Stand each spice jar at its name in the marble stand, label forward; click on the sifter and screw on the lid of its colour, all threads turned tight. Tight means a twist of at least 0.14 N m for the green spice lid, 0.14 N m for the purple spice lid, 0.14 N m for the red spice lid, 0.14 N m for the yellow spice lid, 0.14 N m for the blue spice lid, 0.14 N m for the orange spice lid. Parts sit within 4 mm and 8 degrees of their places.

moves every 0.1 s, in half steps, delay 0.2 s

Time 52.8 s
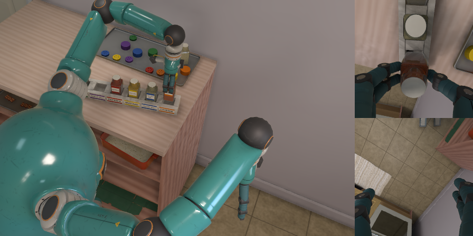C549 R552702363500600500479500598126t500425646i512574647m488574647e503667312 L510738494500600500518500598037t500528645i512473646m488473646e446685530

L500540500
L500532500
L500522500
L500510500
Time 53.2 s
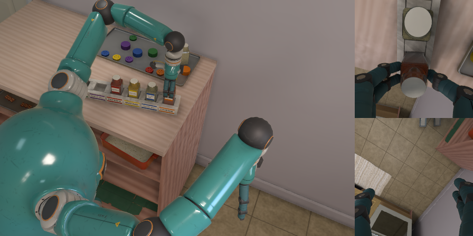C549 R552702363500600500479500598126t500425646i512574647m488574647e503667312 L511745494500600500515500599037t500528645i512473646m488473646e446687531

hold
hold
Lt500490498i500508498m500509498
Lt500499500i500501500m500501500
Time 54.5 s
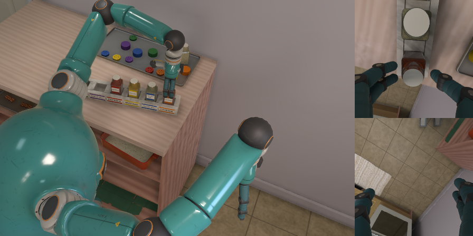C549 R552702363500600500479500598126t500425646i512574647m488574647e503667312 L511741494500600500516500599054t500536645i512465646m488465646e446687531

L519460588501538501500
L524484607501546501500
L525500614500552500500
L527508618501554499500
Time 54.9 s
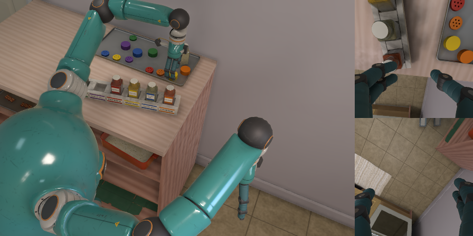C549 R552702363500600500479500598126t500425646i512574647m488574647e503667312 L514730509499600500538500593054t500536645i512465646m488465646e444685531

L527512621501554499500
L527514621501556499500
L527514621503554500500e536508487
L525514611503550500500e547506481
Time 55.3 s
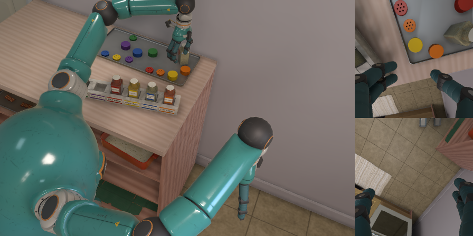C549 R552702363500600500479500598126t500425646i512574647m488574647e503667312 L519732536499600499571501570054t500536645i512465646m488465646e446688531

L523510598503544497500
L520510579503536497500
L516508559503528500500
L510504534503516500500
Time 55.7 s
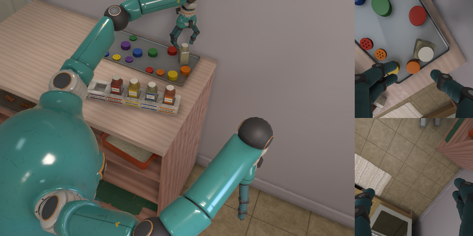C549 R552702363500600500479500598126t500425646i512574647m488574647e503667312 L524735559499600499591501541054t500536645i512465646m488465646e457690528

L506502511
hold
hold
hold
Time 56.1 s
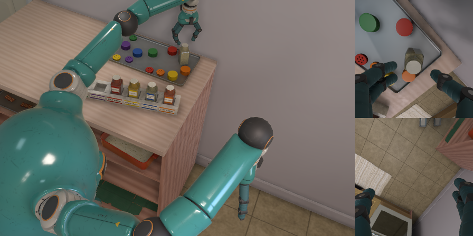C549 R552702363500600500479500598126t500425646i512574647m488574647e503667312 L525736565499600499595501532054t500536645i512465646m488465646e465693524

L500516500500506500500
L499534499500512500500
L499550499
L501558499500504500500
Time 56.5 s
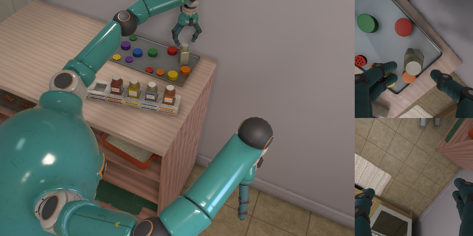C549 R552702363500600500479500598126t500425646i512574647m488574647e503667312 L525738565499600500596501529054t500536645i512465646m488465646e465693525

L500552500
L500536500
L500518500
hold
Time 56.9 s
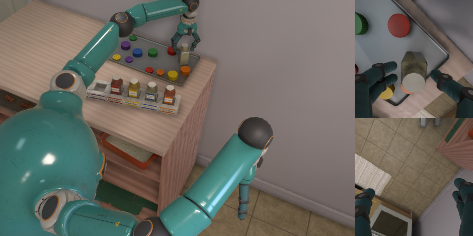C549 R552702363500600500479500598126t500425646i512574647m488574647e503667312 L525749565499600500597501526054t500536645i512465646m488465646e461697528

hold
Lt500496500i500504500m500504500
Li500505500m500505500
Lt500495500
Lt500496500i500505500m500505500
Lt500496500i500505500m500505500
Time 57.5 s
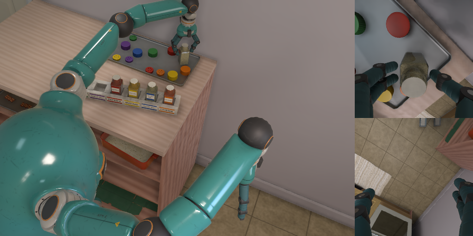C549 R552702363500600500479500598126t500425646i512574647m488574647e503667312 L525751565499600500596501526050t500534645i512467646m488467646e461698528

Lt500496500i500505500m500505500
Lt500496500i500505500m500505500
Lt500496499i500503499m500503499
Lt500488497i500508498m500508498
Lt500480494i500514496m500514496
Lt500478493i500516496m500516496
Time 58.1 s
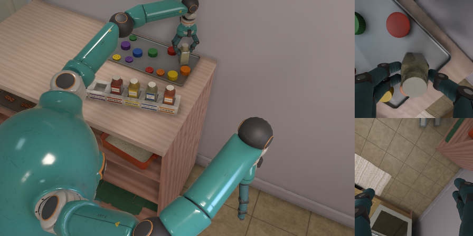C549 R552702363500600500479500598126t500425646i512574647m488574647e503667312 L525751565499600500596501526039t500529645i512473646m488473646e461698528

Lt500478493i500517495m500518495
Li500518495
hold
Li500517495
L499496499
L497478494500504500500
L492456488500510500500
L482438467500524500500
L470430445500540500500
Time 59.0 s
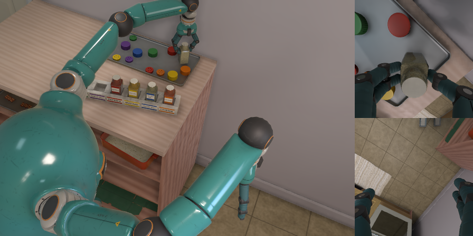C549 R552702363500600500479500598126t500425646i512574647m488574647e503667312 L525747564499600500597501524037t500528645i512473646m488473646e460697528

L459436429500552500500
L452448417500562500500
L447456407499570501500
L444462402499574501500
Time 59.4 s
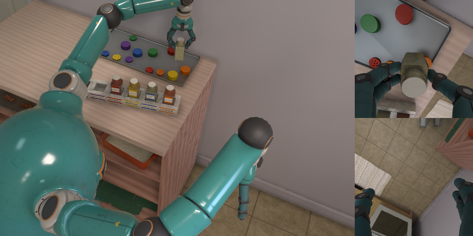C549 R552702363500600500479500598126t500425646i512574647m488574647e503667312 L518734551500600501600500491037t500528645i512473646m488473646e449691531

L442466397499576501500e447490508
L441468393497578500500
L439470389497582500500
L439472392499580501500
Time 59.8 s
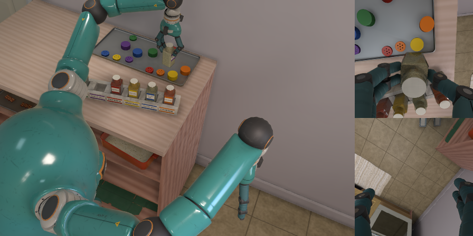C549 R552702363500600500479500598126t500425646i512574647m488574647e503667312 L506725529500600502579501439037t500528645i512473646m488473646e436689534

L441470396499578504500
L447472404497572503500
L460480425499556501500
L474486451499536501500
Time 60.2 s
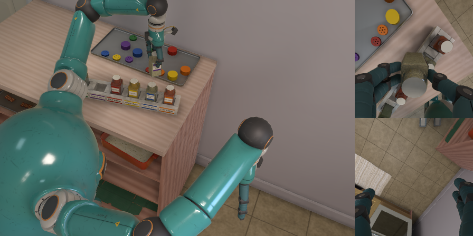C549 R552702363500600500479500598126t500425646i512574647m488574647e503667312 L493719506500600502531502405037t500528645i512473646m488473646e430689535

L488492475497518503500
hold
hold
L500500500
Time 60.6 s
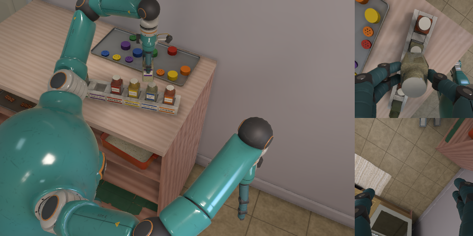C549 R552702363500600500479500598126t500425646i512574647m488574647e503667312 L488716497500600501508501400037t500528645i512473646m488473646e430687534

hold
hold
hold
L501500499
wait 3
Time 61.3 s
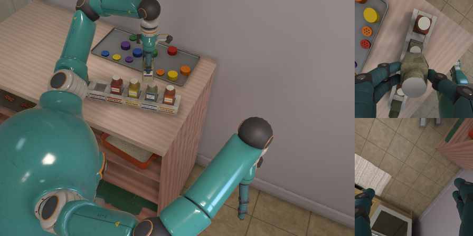C549 R552702363500600500479500598126t500425646i512574647m488574647e503667312 L488717497500600501508501400037t500528645i512473646m488473646e431687534

B497501499
B490505495
B481511490
B471516485
B462521480
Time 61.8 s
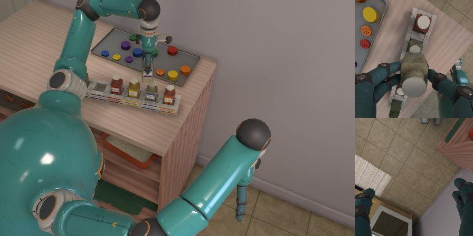C549 R550702362499600500480499598126t500425646i512574647m488574647e500667312 L487717497499600501507501400037t500528645i512473646m488473646e430687534

B455525476
B449528473
B445530471
B444531470
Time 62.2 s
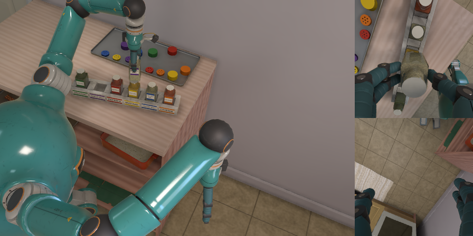C549 R528702360500600500487499599126t500425646i512574647m488574647e478667312 L474717498500600501501501400037t500528645i512473646m488473646e420687539

B444531470
B445530471
B449528473
B454526475
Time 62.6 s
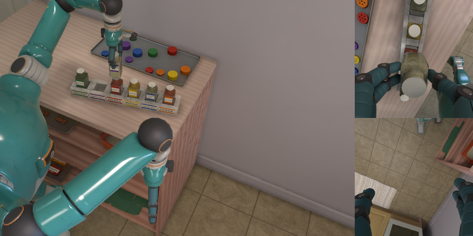C549 R496702359500600500496500600126t500425646i512574647m488574647e443667315 L455717501500600501492501400037t500528645i512473646m488473646e406687546

B461522479
B469517484
B479511489
B488506494
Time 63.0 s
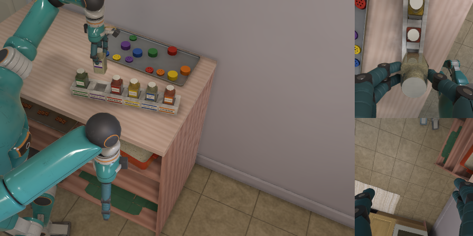C549 R471702360500600500503500600126t500425646i512574647m488574647e414667321 L441717505500600501485501401037t500528645i512473646m488473646e395687554

hold
hold
hold
hold
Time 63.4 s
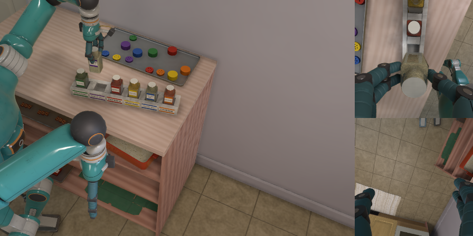C549 R466702360500600500504500600126t500425646i512574647m488574647e405667323 L438717506500600501483501401037t500528645i512473646m488473646e392687556

hold
hold
hold
hold
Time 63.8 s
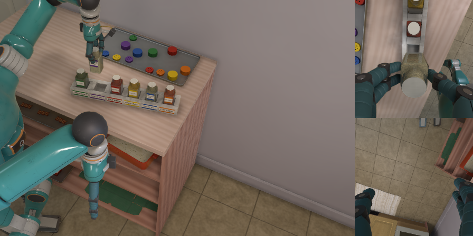C549 R466702360500600500504500600126t500425646i512574647m488574647e406667323 L438717506500600501483501401037t500528645i512473646m488473646e392687556

L499520501
L499546504
L500570508
L499582510
L497570509
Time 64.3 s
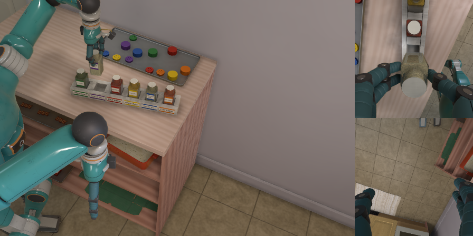C549 R466702360500600500504500600126t500425646i512574647m488574647e405667323 L438722506500600501483501401037t500528645i512473646m488473646e390689557

L497548506
L500524503
hold
hold
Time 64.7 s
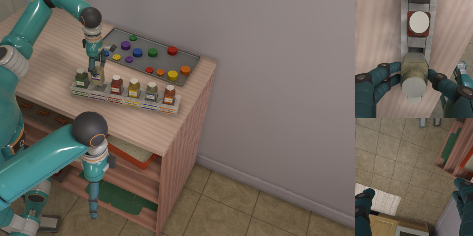C549 R467702360500600500504500600126t500425646i512574647m488574647e405667323 L438737508500600501483501401037t500528645i512473646m488473646e387692559

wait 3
L501498499
hold
hold
L500498500
